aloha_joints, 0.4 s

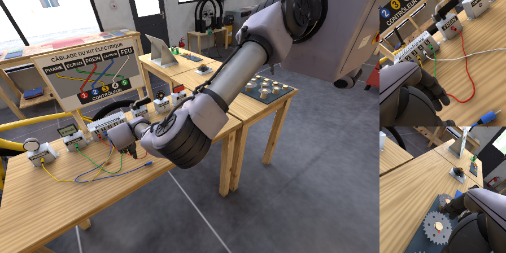R joints -12 26 133 18 -82 18, 400 -332 214, 0 2 -100, 100 0 0, 96, tips 15 -12 123, 26 106 124, 5 106 125, -16 106 122, -40 102 103. L joints -24 63 92 67 -31 -6, 380 579 97, -2 -2 -100, -100 8 2, 22, tips 15 -28 124, 22 -66 125, 5 -65 125, -11 -40 66, -27 -37 59. Torso joints 619. Base. Camera -222 648 672, 66 -41 -63, -58 -81 -7
[-0.426, 1.096, 1.607, 1.175, -0.535, -0.105, 0.23, 0.015, -0.028, 0.124, 0.022, -0.066, 0.125, 0.005, -0.065, 0.125, -0.011, -0.040, 0.066, -0.027, -0.037, 0.059, -0.210, 0.452, 2.330, 0.311, -1.426, 0.323, 1.00, 0.015, -0.012, 0.123, 0.026, 0.106, 0.124, 0.005, 0.106, 0.125, -0.016, 0.106, 0.122, -0.040, 0.102, 0.103, 0.619, 0.000, 0.000, 0.000]

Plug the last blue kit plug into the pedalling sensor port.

[-0.425, 1.099, 1.604, 1.180, -0.535, -0.109, 0.23, 0.014, -0.028, 0.124, 0.022, -0.065, 0.125, 0.005, -0.066, 0.125, -0.011, -0.040, 0.066, -0.027, -0.037, 0.058, -0.207, 0.444, 2.329, 0.308, -1.430, 0.317, 1.00, 0.015, -0.012, 0.123, 0.026, 0.105, 0.124, 0.005, 0.106, 0.125, -0.016, 0.106, 0.122, -0.040, 0.102, 0.103, 0.619, -0.009, -0.020, 0.000]
